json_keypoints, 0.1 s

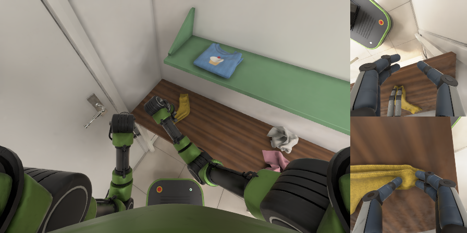R 504 42 820, 0 0 -100, -65 76 0, 26, tips 0 -22 146, 12 22 146, -12 21 147. L 412 227 877, 7 -4 -100, 83 55 4, 34, tips 0 26 145, 12 -25 146, -12 -25 146. Base. Camera 101 1 1531, 52 0 -85, 0 -100 0
{"right": {"points": [503.5, 42.1, 940.2, 518.8, 24.3, 820.3, 488.8, 59.4, 820.2], "thumb": [0.0, -22.0, 145.8], "index": [11.5, 21.7, 146.3], "middle": [-11.5, 20.9, 146.9]}, "left": {"points": [403.2, 231.6, 996.7, 434.7, 241.6, 878.2, 389.5, 211.8, 876.1], "thumb": [0.0, 26.2, 145.1], "index": [11.5, -25.1, 146.3], "middle": [-11.5, -25.1, 146.4]}, "base": [0.0, 0.0, 0.000]}

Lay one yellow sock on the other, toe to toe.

{"right": {"points": [506.2, 39.1, 939.0, 518.3, 24.7, 819.1, 494.1, 53.1, 819.0], "thumb": [0.0, -16.3, 145.8], "index": [11.5, 17.3, 146.9], "middle": [-11.5, 15.0, 146.9]}, "left": {"points": [403.3, 231.7, 996.7, 434.8, 241.6, 878.2, 389.7, 211.9, 876.1], "thumb": [0.0, 26.9, 144.8], "index": [11.5, -25.0, 146.3], "middle": [-11.5, -25.0, 146.5]}, "base": [0.0, 0.1, 0.001]}
